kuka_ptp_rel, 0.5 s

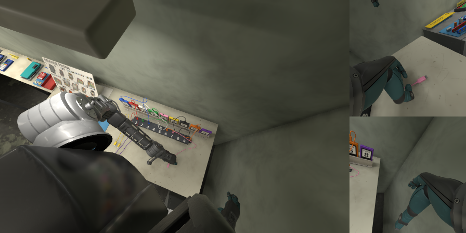R joints -54 12 4 142 5 -52 9, 251 -266 257, -1 0 -100, 100 0 -1, 96, tips 15 -12 123, 21 106 124, 4 106 125, -13 107 122. L joints 0 37 -78 93 -14 -20 38, 151 43 23, -5 -7 -100, -53 85 -3, 11, tips 17 -29 106, 18 -65 108, 7 -44 74, -10 -40 66. Torso joints 695. Base. Camera 191 42 970, 19 25 -95, 80 -59 0

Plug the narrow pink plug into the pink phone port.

R: PTP_REL {A1 0.09, A2 -0.03, A3 -0.06, A4 -0.03, A5 -0.04, A6 -0.03, A7 0.00}
L: PTP_REL {A1 -5.08, A2 -4.86, A3 3.41, A4 -6.41, A5 -5.65, A6 3.00, A7 0.77}
L: GRIP(3.4)
L: SET_thumb({thumb_x -0.1, thumb_y -5.7, thumb_z 0.5})
L: SET_index({index_x 0.6, index_y 5.1, index_z 0.2})
